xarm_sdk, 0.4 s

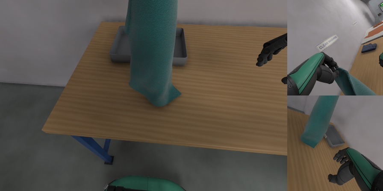R 428 -296 203, 7 5 -100, 81 57 8, 51, tips 14 14 125, 21 80 126, 4 81 125, -13 81 122, -28 83 109. L 509 29 534, 36 -45 -82, -50 64 -58, 1, tips 16 -41 122, 21 -58 125, 4 -57 125, -12 -52 121, -27 -54 109. Base. Head 5 45. Camera 150 7 448, 58 6 -81, 9 -100 -1
right.set_servo_cartesian([427.9, -295.9, 203.0, 175.2, 0.2, 125.2])
right.set_gripper_position(455)
right.move_thumb(14.5, 14.0, 124.6)
right.move_index(21.2, 80.1, 125.5)
right.move_middle(3.8, 80.5, 125.3)
right.move_ring(-12.8, 80.7, 121.9)
right.move_little(-27.5, 82.9, 109.3)
left.set_servo_cartesian([509.4, 29.5, 534.2, -144.8, 0.0, -141.8])
left.set_gripper_position(12)
left.move_thumb(16.0, -41.3, 122.1)
left.move_index(21.0, -58.4, 125.3)
left.move_middle(3.8, -56.8, 124.6)
left.move_ring(-12.4, -52.2, 121.5)
left.move_little(-27.1, -54.3, 109.0)
base.move(0.0, 0.0, 0.0)
head.move(5.0, 45.1)

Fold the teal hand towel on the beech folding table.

right.set_servo_cartesian([427.8, -295.9, 203.1, 175.2, 0.2, 125.2])
right.set_gripper_position(458)
right.move_thumb(14.6, 13.8, 124.5)
right.move_index(21.2, 80.3, 125.6)
right.move_middle(3.9, 80.7, 125.3)
right.move_ring(-12.8, 80.9, 121.9)
left.set_servo_cartesian([512.3, 20.8, 547.4, -143.2, 0.4, -135.7])
left.set_gripper_position(0)
left.move_thumb(16.8, -48.7, 119.4)
left.move_index(20.1, -50.9, 122.7)
left.move_middle(4.0, -53.9, 123.4)
left.move_ring(-12.5, -52.1, 121.5)
left.move_little(-27.0, -54.2, 109.0)
base.move(0.0, 0.2, 0.0)
head.move(5.1, 44.9)
